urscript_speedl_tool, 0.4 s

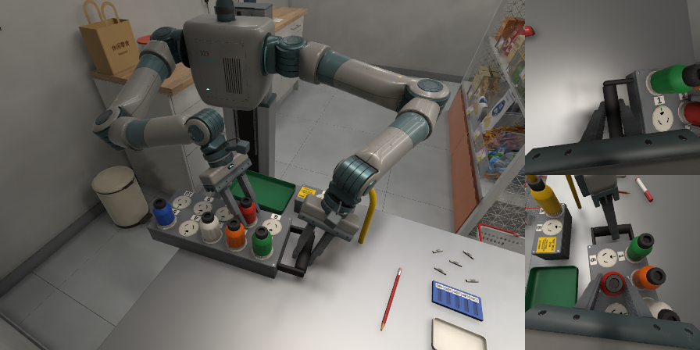R -48 558 471, 35 90 -27, -60 0 -80, 47. L 94 615 380, -35 93 -13, -90 -29 33, 30. Camera 646, -1 66 75, 100 2 0

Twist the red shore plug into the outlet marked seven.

speedl(in_tool([0.006, 0.003, -0.013, -0.15, 0.00, 0.30]), a=5) # right
rq_move(181) # right
speedl(in_tool([0.001, 0.000, 0.001, 0.00, 0.00, 0.00]), a=5) # left
rq_move(255) # left
